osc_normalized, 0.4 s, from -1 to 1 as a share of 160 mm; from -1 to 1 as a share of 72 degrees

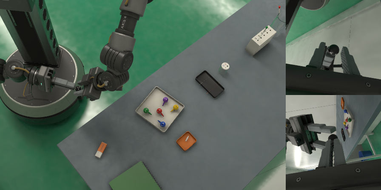R 416 373 144, 14 98 -12, 7 -13 -99, 5. L 423 403 146, -9 -66 -74, 99 -13 -1, 35. Camera 928 605 1246, -42 3 -91, -7 100 7

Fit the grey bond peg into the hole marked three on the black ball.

[0.000, 0.000, 0.000, 0.000, 0.000, 0.000, 1.00, 0.000, 0.000, 0.000, 0.000, 0.000, 0.000, 1.00]
